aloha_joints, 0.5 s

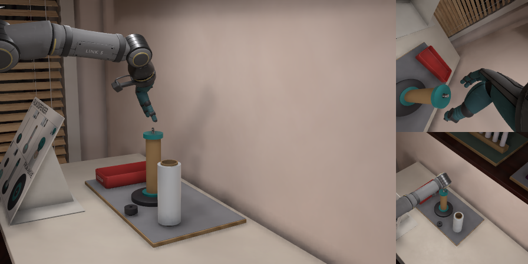R joints 35 54 47 57 -1 57 -92, 650 -18 1017, 34 -9 -94, 25 97 0, 68, tips 12 -1 104, 18 80 105, 3 80 105. Torso joints 554. Base. Camera 148 -1105 1241, 50 84 -22, 86 -51 1
[0.607, 0.939, 0.829, 0.987, -0.024, 0.995, -1.607, 0.85, 0.012, -0.001, 0.104, 0.018, 0.080, 0.105, 0.003, 0.080, 0.105, 0.554, 0.000, 0.000, 0.000]

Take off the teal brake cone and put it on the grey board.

[0.607, 0.972, 0.829, 0.998, -0.029, 0.956, -1.643, 0.85, 0.013, 0.000, 0.104, 0.018, 0.079, 0.105, 0.003, 0.079, 0.105, 0.554, 0.000, 0.000, 0.000]
